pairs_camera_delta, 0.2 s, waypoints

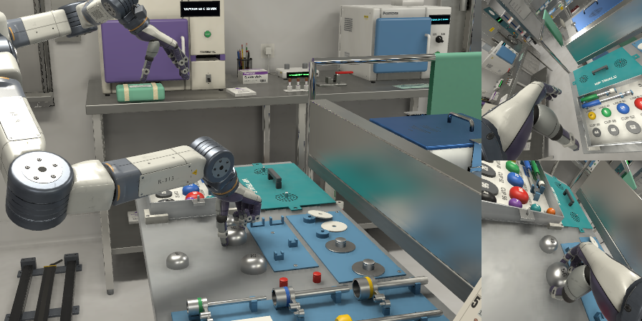R -14 156 1250, 0 96 29, 53 -25 81, 33, tips 15 12 124, 15 77 125, 6 44 72, -10 40 64, -21 39 58. L -202 -225 1552, 1 96 29, -88 14 -45, 96, tips 15 12 123, 21 -106 124, 4 -106 125, -13 -107 122, -28 -104 102. Base. Camera 526, -1 -96 -29

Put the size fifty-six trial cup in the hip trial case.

R: position x=+0 y=-4 z=-1 grip=-14 thumb thumb_x=+0 thumb_y=+13 thumb_z=-1 index index_x=+1 index_y=-13 index_z=-2 middle middle_x=+0 middle_y=+0 middle_z=-3 ring ring_x=+0 ring_y=+0 ring_z=-3 little little_x=+1 little_y=+1 little_z=-3 | L: position x=-1 y=+0 z=+0 | base forward=+0 left=+0 turn_left=+0.0
